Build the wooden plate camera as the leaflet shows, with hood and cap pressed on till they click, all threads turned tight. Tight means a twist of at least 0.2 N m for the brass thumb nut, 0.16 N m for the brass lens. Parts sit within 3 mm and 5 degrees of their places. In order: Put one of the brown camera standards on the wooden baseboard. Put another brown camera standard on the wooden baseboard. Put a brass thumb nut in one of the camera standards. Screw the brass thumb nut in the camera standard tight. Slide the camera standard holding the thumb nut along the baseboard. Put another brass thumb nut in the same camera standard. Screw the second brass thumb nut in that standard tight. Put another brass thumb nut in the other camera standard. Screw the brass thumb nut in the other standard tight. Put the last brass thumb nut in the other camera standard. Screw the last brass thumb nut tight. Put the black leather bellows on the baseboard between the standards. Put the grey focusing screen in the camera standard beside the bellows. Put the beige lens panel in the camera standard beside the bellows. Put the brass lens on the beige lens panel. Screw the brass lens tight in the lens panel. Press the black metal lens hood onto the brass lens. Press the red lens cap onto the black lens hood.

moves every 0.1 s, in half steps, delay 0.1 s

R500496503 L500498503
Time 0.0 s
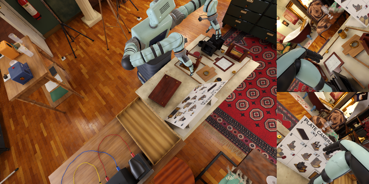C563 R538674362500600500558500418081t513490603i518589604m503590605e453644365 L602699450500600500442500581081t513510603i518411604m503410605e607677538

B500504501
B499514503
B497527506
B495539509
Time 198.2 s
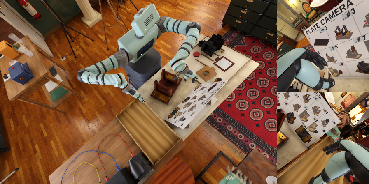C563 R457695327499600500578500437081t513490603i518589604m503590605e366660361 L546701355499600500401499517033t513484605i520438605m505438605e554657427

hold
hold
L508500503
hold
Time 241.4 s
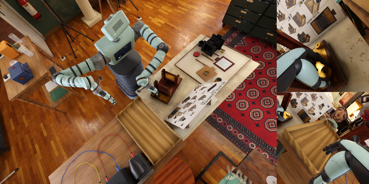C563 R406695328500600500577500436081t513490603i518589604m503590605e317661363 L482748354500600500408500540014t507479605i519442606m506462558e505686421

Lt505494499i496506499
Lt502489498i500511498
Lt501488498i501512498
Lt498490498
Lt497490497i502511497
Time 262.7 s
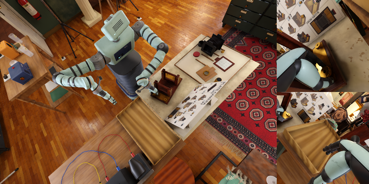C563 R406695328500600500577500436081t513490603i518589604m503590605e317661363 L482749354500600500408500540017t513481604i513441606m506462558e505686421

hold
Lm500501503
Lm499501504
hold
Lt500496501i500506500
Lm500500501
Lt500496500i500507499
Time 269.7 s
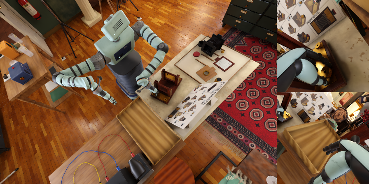C563 R406695328500600500577500436081t513490603i518589604m503590605e317661363 L482749354500600500408500540006t498474605i527449606m505463559e505686421

Lt511507500i490492500
Lt514506500i487494500
Lt511502499i490499499
Lt506496499i495505499
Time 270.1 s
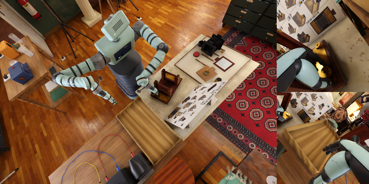C563 R406695328500600500577500436081t513490603i518589604m503590605e317661363 L482749354500600500408500540016t509481605i516441606m505463559e505686421

Lt502490498i499511498
Lt501488498i501512498
Lt499490498i502511498
Lt498490498
Lt497490498i503511497
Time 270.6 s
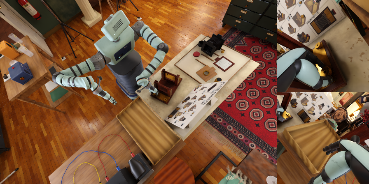C563 R406695328500600500577500436081t513490603i518589604m503590605e317661363 L482749354500600500408500540011t512477604i513445606m505463559e505686421

Lt497489498i504511497
Lt496489498i504512497
Lt497488498i504512497
Lt498487498i502513497
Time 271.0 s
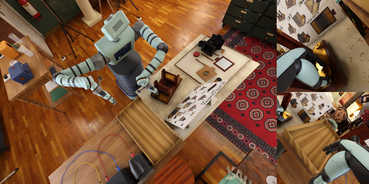C563 R406695328500600500577500436081t513490603i518589604m503590605e317661363 L482749354500600500408500540010t509476604i517445606m505463559e505686421

Lt499487498i501513497
L500498503
Lt497499500i503501500
Lt495502500i504498499
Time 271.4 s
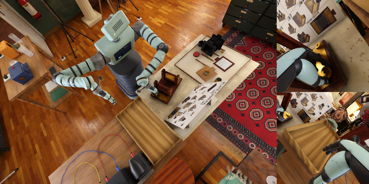C563 R406695328500600500577500436081t513490603i518589604m503590605e317661363 L482749354500600500408500540005t502473604i523449606m505463559e505686421

Lt497503500
Lt502505500i499495500
Lt508507500i492493500
Lt513507500i488493500
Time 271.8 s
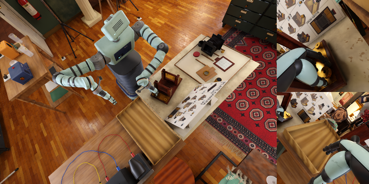C563 R406695328500600500577500436081t513490603i518589604m503590605e317661363 L482749354500600500408500540008t498475604i527447605m505463559e505686421

Lt512504500i488497500
Lt508498500i493502500
Lt504492499i498508499
Lt502488498i501512498
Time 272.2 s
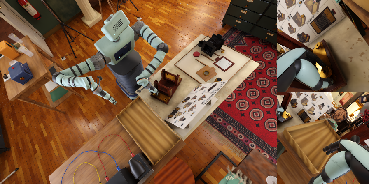C563 R406695328500600500577500436081t513490603i518589604m503590605e317661363 L482749354500600500408500540016t512481604i513442606m505463559e505686421

Lt499489498i502512498
Lt498490498
Lt497490498i502511497
Lt497489498i503511497
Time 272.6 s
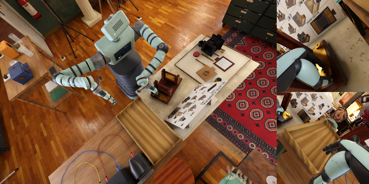C563 R406695328500600500577500436081t513490603i518589604m503590605e317661363 L482749354500600500408501540011t512477604i514445606m505463559e505686421

Lt497489498i504511497
Lt497488498i504512497
Lt498487498i503512497
Lt499487498i502513497
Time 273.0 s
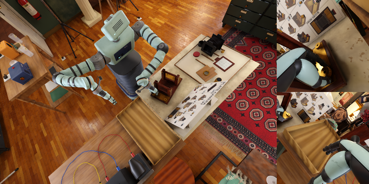C563 R406695328500600500577500436081t513490603i518589604m503590605e317661363 L482749354500600500408501540009t508476605i518446606m505463559e505686421

Lt500487498
Lt497498500i503502500
Lt496501500i504499500
Lt496502500i504498500
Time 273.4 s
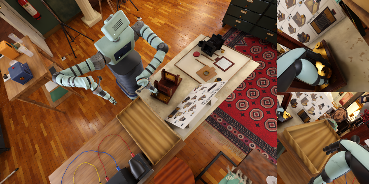C563 R406695328500600500577500436081t513490603i518589604m503590605e317661363 L482749354500600500408500540004t501472604i524450606m505463559e505686421

Lt499504500i500496500
Lt505506500i494493500
Lt512507500i489492500
Lt513506500i487494500
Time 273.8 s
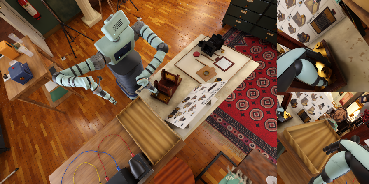C563 R406695328500600500577500436081t513490603i518589604m503590605e317661363 L482749354500600500408500540009t499476605i525446606m505463559e505686421

Lt510501499i491499499
Lt505494499i496506499
Lt502489498i500511498
Lt501488498i501512498
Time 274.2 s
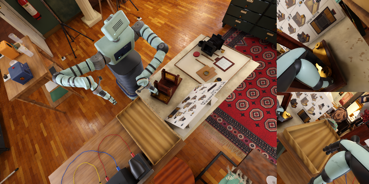C563 R406695328500600500577500436081t513490603i518589604m503590605e317661363 L482749354500600500408500540014t513479604i513443605m505463559e505686421

Lt498490498i502511498
hold
Lt497489497i503511497
Lt497489498i504511497
Lt497488498i505512497
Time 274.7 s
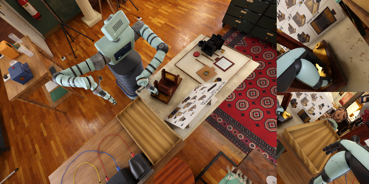C563 R406695328500600500577500436081t513490603i518589604m503590605e317661363 L482749354500600500408501540011t511477604i514445606m505463559e505686421

Lt497487498i504512497
Lt498486498i502513497
hold
Lt501487498i499512497
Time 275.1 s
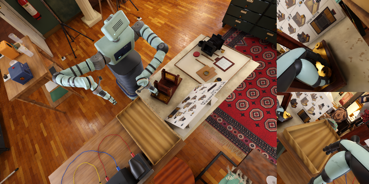C563 R406695328500600500577500436081t513490603i518589604m503590605e317661363 L482749354500600500408500540006t504474605i522448606m505463559e505686421

Lt496499500i503501500
Lt495502500i505499500
Lt497503500i503497500
Lt502505500i497494500
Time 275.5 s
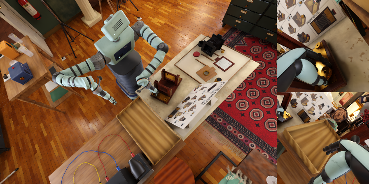C563 R406695328500600500577500436081t513490603i518589604m503590605e317661363 L482749354500600500408500540006t498474605i527449606m505463559e505686421

Lt509507500i491492500
Lt513506500i487493500
Lt511503499i489497499
Lt507497499i494503499
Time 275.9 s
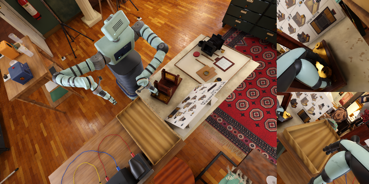C563 R406695328500600500577500436081t513490603i518589604m503590605e317661363 L482749354500600500408500540015t506480605i519442606m505463559e505686421

Lt503491498i498510498
Lt502488498i501513498
Lt499490498
Lt498490498i502510498
Li503511497
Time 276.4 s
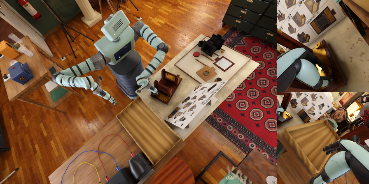C563 R406695328500600500577500436081t513490603i518589604m503590605e317661363 L482749354500600500408500540011t512477604i513445605m505463559e505686421

Lt497489498i504511497
Lt497489498i505511497
Lt496488498i504512497
Lt497487498i503513497
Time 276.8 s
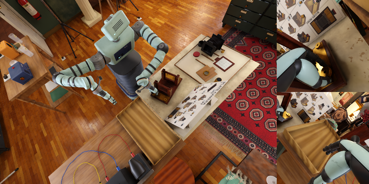C563 R406695328500600500577500436081t513490603i518589604m503590605e317661363 L482749354500600500408500540009t508476604i518446606m505463559e505686421

Lt498487498
Lt500487498i500512497
Lt502491499i500509498
Lt498496500i501504499
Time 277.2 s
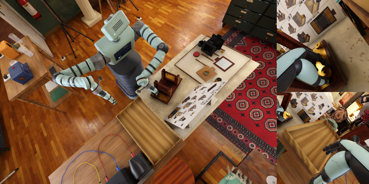C563 R406695328500600500577500436081t513490603i518589604m503590605e317661363 L482749354500600500408500540005t503474605i524449606m505463559e505686421

Lt494500500i503499500
Lt495501499i503497500
Lt500504499i499494500
Lt508507499i493492500
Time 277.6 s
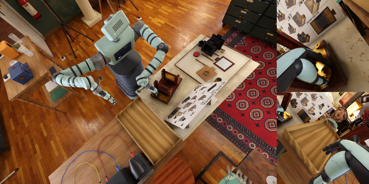C563 R406695328500600500577500436081t513490603i518589604m503590605e317661363 L482749354500600500408500540006t498474605i527448606m505463559e505686421

Lt513508500i488493500
Lt501500500i499500500
Lt500499500i499500500m500500501
Lt505501500i495498500m500501503
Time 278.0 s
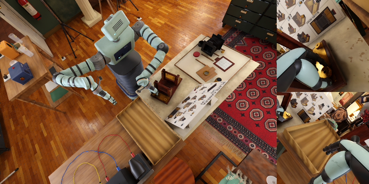C563 R406695328500600500577500436081t513490603i518589604m503590605e317661363 L482749354500600500408500540014t506479605i520442606m505463559e505686421

Lt508503500
Li494497499
Lt502494500i497503500
Lt501494500i499505500
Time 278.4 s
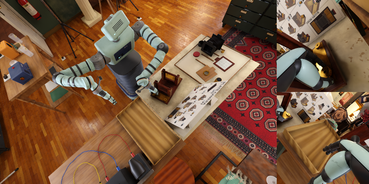C563 R406695328500600500577500436081t513490603i518589604m503590605e317661363 L482749354500600500408500540017t512481605i513440605m505464562e505686421

Lt500499500
Li500507500
Lt500496499i500504499
Lt501491498i501508498m500500499
Lt501489498i502509497m500500497
hold
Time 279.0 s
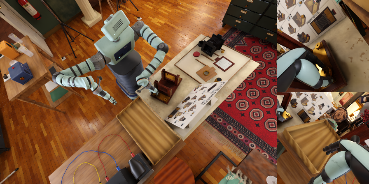C563 R406695328500600500577500436081t513490603i518589604m503590605e317661363 L482749354500600500408501540011t513477605i512445606m505464562e505686421

Lm500500497
Lm500500497
hold
hold
Lm500500497
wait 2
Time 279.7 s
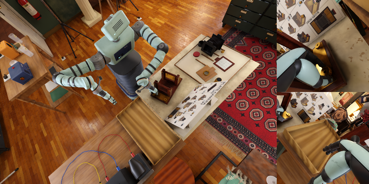C563 R406695328500600500577500436081t513490603i518589604m503590605e317661363 L482749354500600500408500540010t513477605i513445606m506463556e505686421

Lm500499498
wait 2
Lt501493498i501507498m500500501
Lt500502500i500498500m500501502
Lt500505500i500495500m500501503
hold
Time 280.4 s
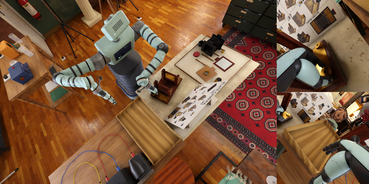C563 R406695328500600500577500436081t513490603i518589604m503590605e317661363 L482749354500600500408500540011t513477605i513444605m506463554e505686421

Lt501503500i499497500m500500502
Lm500500502
Lt502500500
Lt501497500i500503500
Lt501492499i501508499m500500501
Lt500488498i501513498
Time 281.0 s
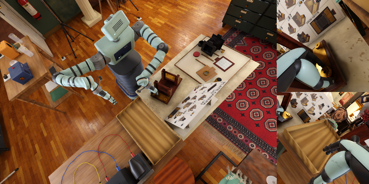C563 R406695328500600500577500436081t513490603i518589604m503590605e317661363 L482749354500600500408500540016t514481605i512440605m506464558e505686421

Lt498489498i502512498
Lm500499501
Lt497490498
Lt496489498i503510497
Lt495488498i504511497
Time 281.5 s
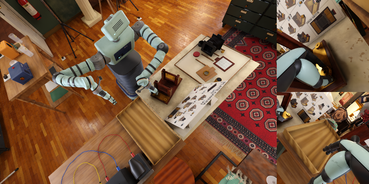C563 R406695328500600500577500436081t513490603i518589604m503590605e317661363 L482749354500600500408500540010t513477605i513445606m506463559e505686421

Lt495487498i505512497
Lt495487498i504512497
Lt495486498i503513497
Lt496486498i501512497
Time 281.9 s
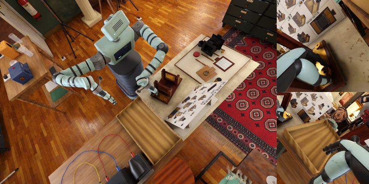C563 R406695328500600500577500436081t513490603i518589604m503590605e317661363 L482748354500600500408500540008t509476606i521447606m506463559e505686421

Lt498489498i500510498
L504500505500500500500t495492498i500505498
Lt491497498i503499500m500500501
Lt489499498i504497500
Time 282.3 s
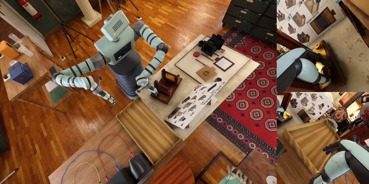C563 R406695328500600500577500436081t513490603i518589604m503590605e317661363 L481748354500600500408500540005t508475606i525451606m506463559e505686421

Lt493501498i501495500
Lt503505499i495493500
Lt511507500i490492500
Lt513507500i488494500
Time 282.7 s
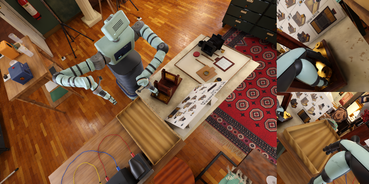C563 R407695328500600500577500436081t513490603i518589604m503590605e317661363 L482749355500600500408500540010t501476604i524445605m506463560e505686422

Lt499499500i501501500
Lt503501500i497499500m500501502
Lt504502500i497498500
L499496502t507501500i494499500
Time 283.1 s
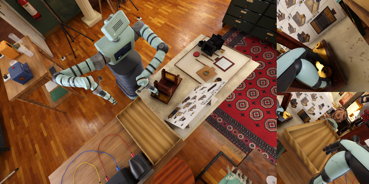C563 R406695328500600500577500436081t513490603i518589604m503590605e317661363 L482749354500600500408500540014t507479605i518442605m506463561e505686422

L499484502501502498500t504504500i496495500
L499466502504506498500i497496500
L497468500510512497500i498497500
L496484499516518492500i499500500
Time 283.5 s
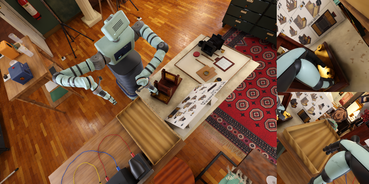C563 R406695328500600500577500436081t513490603i518589604m503590605e317661363 L482745354501600502410500543020t513483605i513437605m506464562e505684421

L495494496518524489500
L495496496518526489500i501500500
L494496498517524488500
L493496500515522486500
